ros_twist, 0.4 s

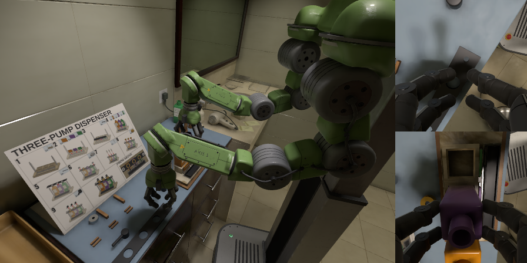R 453 -67 154, 0 -1 -100, -96 27 -1, 44, tips 18 -29 146, 18 30 146, -18 30 146, -18 -30 146. L 462 231 84, 0 -1 -100, -98 -19 0, 12, tips 18 14 146, 18 -14 147, -18 -14 146, -18 14 147. Base. Camera 287 656 650, 15 -84 -52, -97 -22 8

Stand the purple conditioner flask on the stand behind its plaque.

right_twist: {linear: {x: 0.000, y: 0.000, z: 0.000}, angular: {x: 0.00, y: 0.00, z: 0.00}}
right_gripper: {position: 0.053}
right_thumb: {thumb_x: 0.000, thumb_y: -0.056, thumb_z: 0.013}
right_index: {index_x: 0.000, index_y: 0.080, index_z: 0.020}
right_middle: {middle_x: 0.000, middle_y: 0.077, middle_z: 0.018}
right_ring: {ring_x: 0.000, ring_y: -0.074, ring_z: 0.018}
left_twist: {linear: {x: 0.000, y: 0.000, z: 0.000}, angular: {x: 0.00, y: 0.00, z: 0.00}}
left_gripper: {position: 0.012}
left_thumb: {thumb_x: 0.000, thumb_y: 0.000, thumb_z: 0.000}
left_index: {index_x: 0.000, index_y: 0.000, index_z: 0.000}
left_middle: {middle_x: 0.000, middle_y: 0.000, middle_z: 0.000}
left_ring: {ring_x: 0.000, ring_y: 0.000, ring_z: 0.000}
cmd_vel: {linear: {x: 0.000, y: 0.000}, angular: {z: 0.000}}
